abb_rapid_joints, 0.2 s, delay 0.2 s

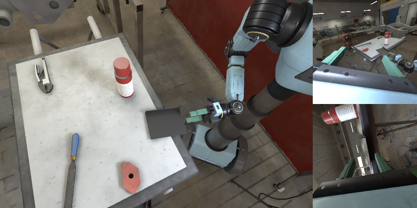R joints -39 -4 -14 114 -107 -69 14, 227 -327 1037, 54 -84 0, -1 0 -100, 59. L joints 23 30 -8 123 -79 65 -57, 399 93 1336, 19 -98 -7, -92 -15 -37, 110. Torso joints 503. Camera 577 -405 1714, -46 -11 -88, -33 94 6
T_ROB_R: MoveAbsJ [-39.3,-3.5,-13.6,114.4,-106.6,-69.0,13.9], vmax, fine, tool0;
T_ROB_R: g_MoveTo 58.5;
T_ROB_L: MoveAbsJ [23.1,30.1,-7.8,123.0,-79.4,64.7,-56.8], vmax, fine, tool0;
T_ROB_L: g_MoveTo 110.0;
Set_torso [503.1];

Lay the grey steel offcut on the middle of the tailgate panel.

T_ROB_R: MoveAbsJ [-36.8,-2.0,-10.2,114.3,-102.7,-66.4,12.3], vmax, fine, tool0;
